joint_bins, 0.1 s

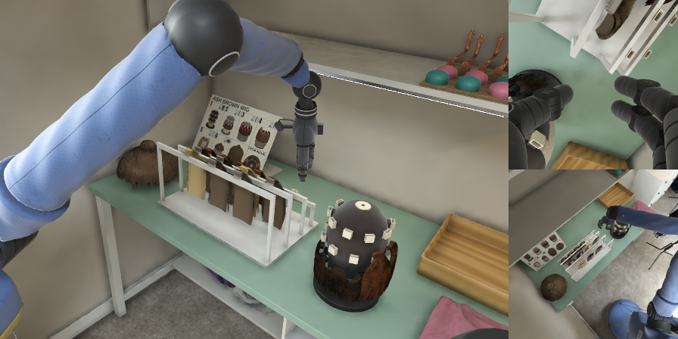R joints -3 134 -20 93 -55 37 105, 579 -843 301, 13 -7 -99, 99 -5 13, 44, tips 0 -34 176, 15 33 178, -15 32 178. Torso joints 509. Base. Camera -482 -799 850, 88 9 -47, 12 -99 5

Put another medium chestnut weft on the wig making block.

119 130 136 129 133 126 120 73 128 128 128 128 128 128 128 128 128 128 128 128 128
